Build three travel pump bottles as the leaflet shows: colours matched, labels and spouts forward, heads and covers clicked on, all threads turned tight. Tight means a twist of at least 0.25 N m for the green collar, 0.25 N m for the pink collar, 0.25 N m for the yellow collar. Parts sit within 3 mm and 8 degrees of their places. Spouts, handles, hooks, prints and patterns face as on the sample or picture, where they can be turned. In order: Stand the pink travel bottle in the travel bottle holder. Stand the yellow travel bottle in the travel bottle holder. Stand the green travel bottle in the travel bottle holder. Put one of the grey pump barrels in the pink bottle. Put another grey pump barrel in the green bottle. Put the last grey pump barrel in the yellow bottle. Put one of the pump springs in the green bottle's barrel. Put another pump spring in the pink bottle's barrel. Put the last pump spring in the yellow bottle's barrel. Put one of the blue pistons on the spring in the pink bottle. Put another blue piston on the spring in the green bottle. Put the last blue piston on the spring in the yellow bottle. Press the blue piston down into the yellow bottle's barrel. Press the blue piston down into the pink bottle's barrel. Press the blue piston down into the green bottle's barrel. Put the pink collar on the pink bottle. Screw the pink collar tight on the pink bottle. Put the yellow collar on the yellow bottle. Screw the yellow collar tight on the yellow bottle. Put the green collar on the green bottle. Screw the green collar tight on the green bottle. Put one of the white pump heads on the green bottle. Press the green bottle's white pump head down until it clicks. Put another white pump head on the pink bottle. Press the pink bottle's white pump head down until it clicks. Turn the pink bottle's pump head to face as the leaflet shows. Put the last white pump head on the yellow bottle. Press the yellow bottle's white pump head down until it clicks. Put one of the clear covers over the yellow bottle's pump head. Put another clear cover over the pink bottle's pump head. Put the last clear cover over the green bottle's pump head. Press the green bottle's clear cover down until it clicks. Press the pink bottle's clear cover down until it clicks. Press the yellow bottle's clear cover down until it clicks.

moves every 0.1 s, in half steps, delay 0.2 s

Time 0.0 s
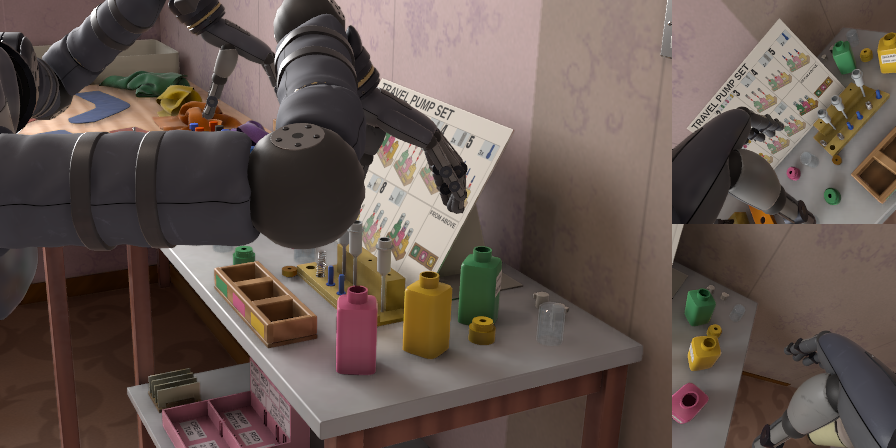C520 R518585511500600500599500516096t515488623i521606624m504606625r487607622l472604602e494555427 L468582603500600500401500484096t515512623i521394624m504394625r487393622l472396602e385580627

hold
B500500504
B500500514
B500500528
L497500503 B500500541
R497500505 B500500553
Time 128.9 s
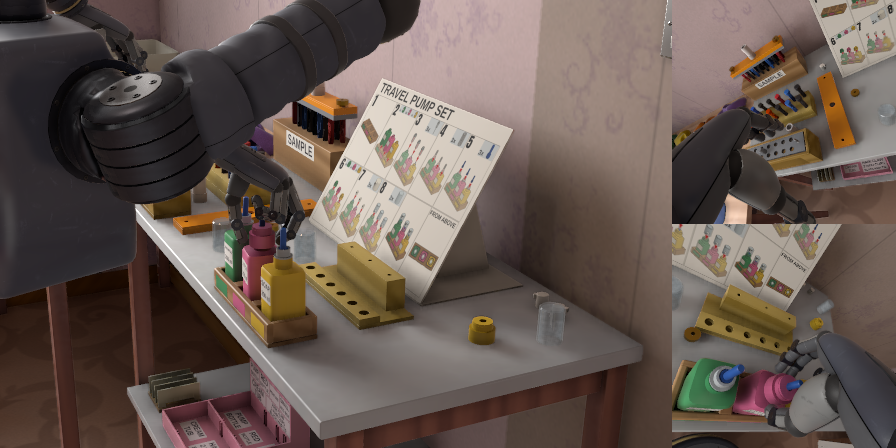C520 R475617568498600494598503518038t515520624i524573625m506573625r490541566l478539559e512533532 L408582647500600500427500431096t515512623i521394624m504394625r487393622l472396602e326581621

R501500498505396503500
R501498498505396503500
R501498498505396503500e543496399
R501500498505398503500
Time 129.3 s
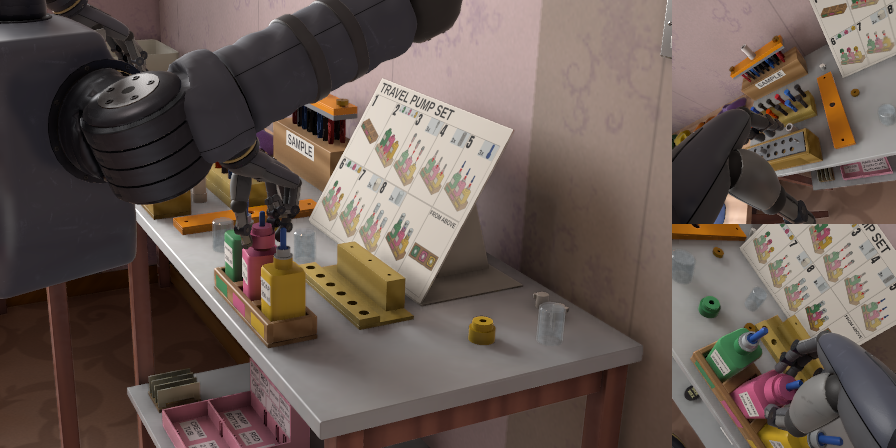C520 R474617568500600495557504582038t515520624i524573625m506573625r490541566l478539559e523530516 L408582647500600500427500431096t515512623i521394624m504394625r487393622l472396602e326581621

R501500498503400503500e504466435
R502500501503432503500
R503496505503474503500
hold
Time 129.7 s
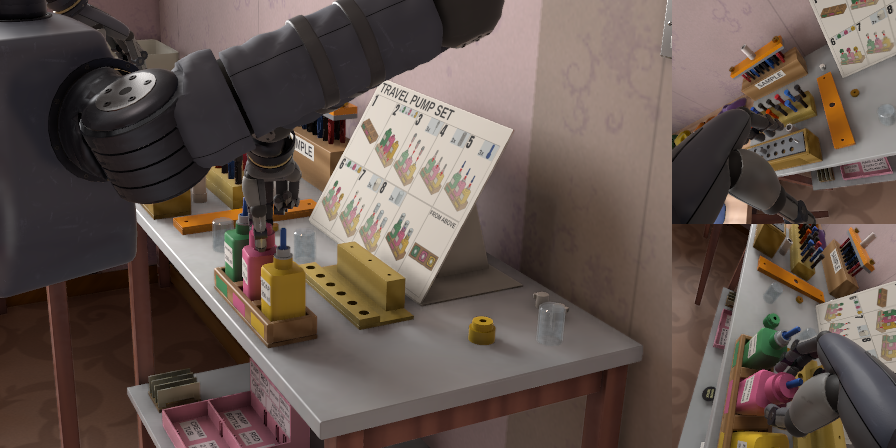C520 R474617567501600498484502599038t515520624i524573625m506573625r490541566l478539559e529527497 L408582647500600500427500431096t515512623i521394624m504394625r487393622l472396602e326581621

R502500500500500500500
hold
Rt500503500i500498500m500498500
Rt500505500i500496500m500495500
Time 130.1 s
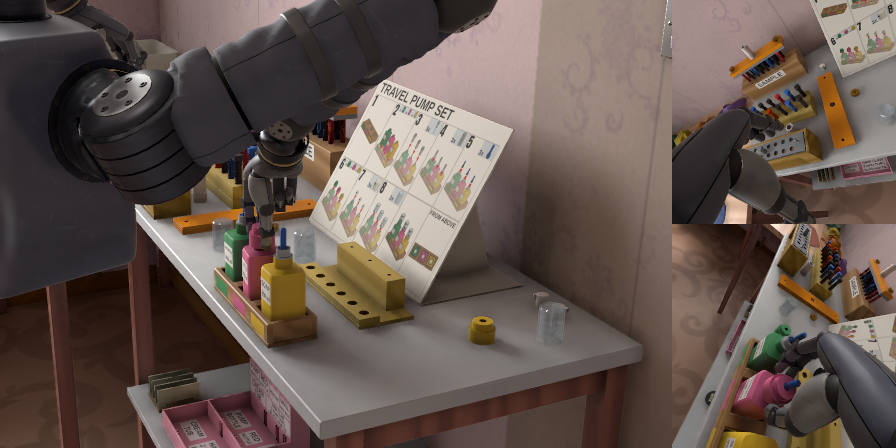C520 R475617568500600500472500596038t515520624i524573625m506573625r490541566l478539559e528524496 L408582647500600500427500431096t515512623i521394624m504394625r487393622l472396602e326581621

Rt500505500i500496500
Rt500505500i500496500m500495500
Rt500499500i500496500m501500500
Rt500506499i499498500m500497499
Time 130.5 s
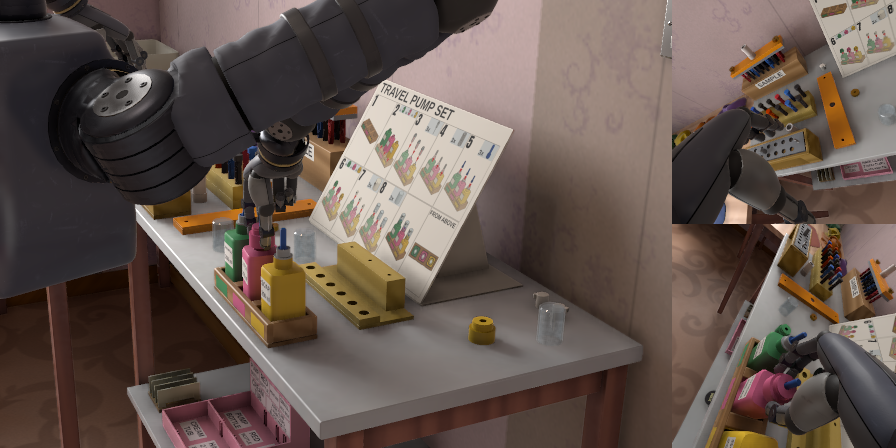C520 R475617568500600500472501596031t515523625i524570625m506569625r490541566l478539559e528524496 L408582647500600500427500431096t515512623i521394624m504394625r487393622l472396602e326581621

Rt501515496i499495498m500494497r500500497l501500498
Rt502519495i499494498m500492497
R500500500500504500500t502515496m500493498r500500497l501501497
R500502500500534500500t501515496i499493499m500492498r500500497
R500502500500572500500t501516496i499492499l501500498e516548523
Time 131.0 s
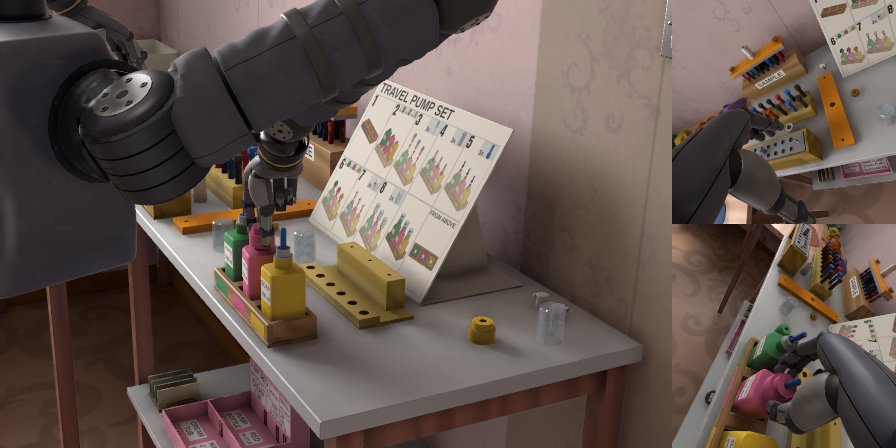C520 R475617568500600499472501596028t515525624i524569625m506568625r490541563l479539558e528524496 L408582647500600500427500431096t515512623i521394624m504394625r487393622l472396602e326581621

R500500502500596500500t502518495i499491498m500491497r500500497l500500498
R500502502500604500500t502520495i498490498m499490497l500500498e479524588
R500502502500604500500t502521494i498490497m499489496r500501497l500500498
R500500502500604498500l500501498
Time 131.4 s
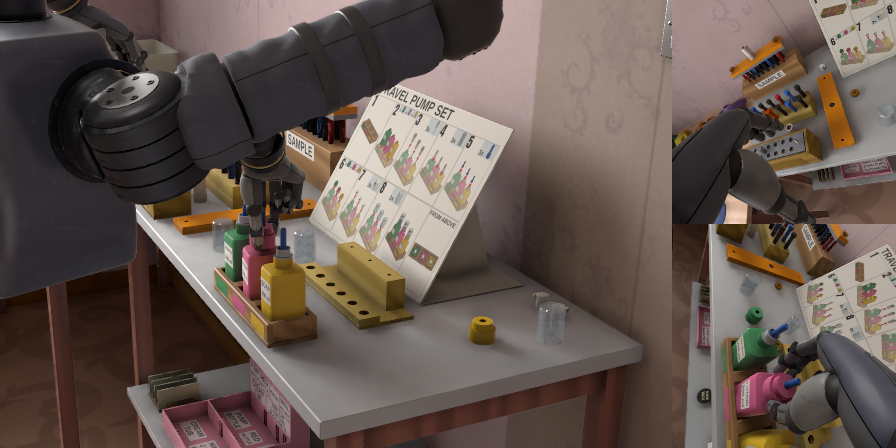C520 R475617568499600499526501597028t515525624i524569625m507568625r490541560l479540555e530532501 L408582647500600500427500431096t515512623i521394624m504394625r487393622l472396602e326581621

R500502502500606498500t503522494m500490497r500501498l500501498
R500502500500606498500r500501498l500501498
R502500500500606498500e454522571
R502502500498604499500e451506560
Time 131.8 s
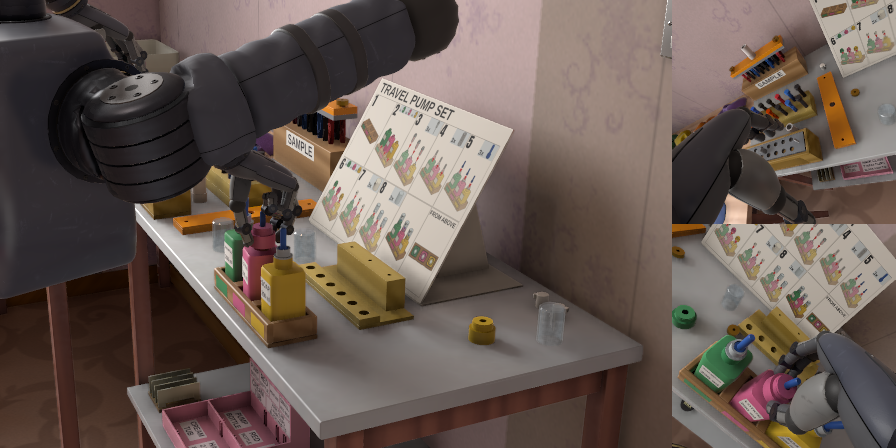C520 R475617568499600500586501550028t515525624i524568625m506568625r490542557l478541552e521536522 L408582647500600500427500431096t515512623i521394624m504394625r487393622l472396602e326581621

R500502500498604500500e456496546
R502502500500606500500e457484535
R502502500500606500500e471492524
R502500501500606500500
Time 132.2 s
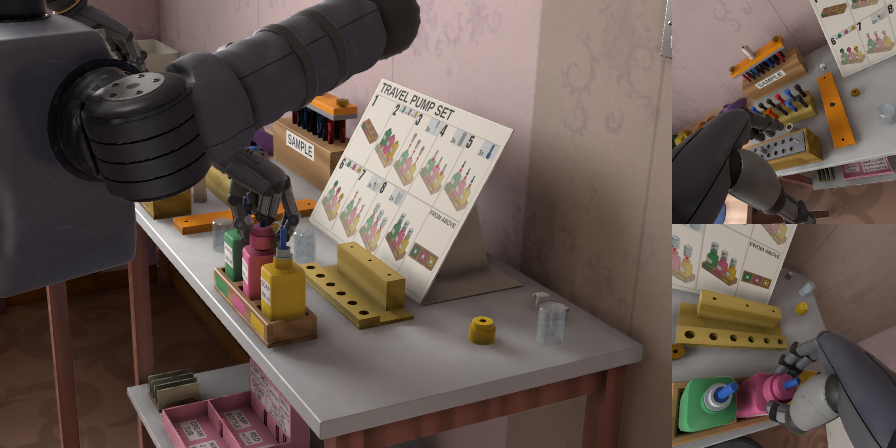C520 R475617568500600500597501475028t515525624i524568625m506568625r490542556l478541551e512538535 L408582647500600500427500431096t515512623i521394624m504394625r487393622l472396602e326581621

R502502501498604500500
R502502500499604502500
R502502500500604502500
R502502500500606500500e527510477
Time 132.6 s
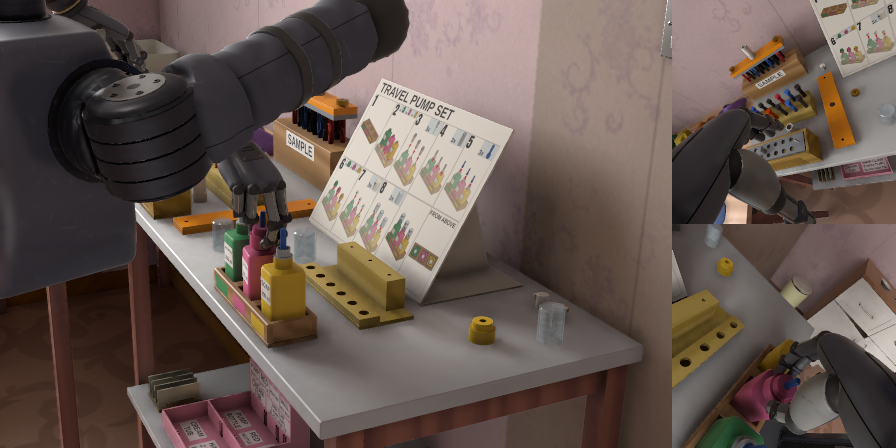C520 R475617568500600500552500414028t515525624i524568625m506568625r490542556l478541551e509540538 L408582647500600500427500431096t515512623i521394624m504394625r487393622l472396602e326581621

R502502500500606500500e537516466
R502502500502604500500
R502502500502604501500
R502502500500606502500
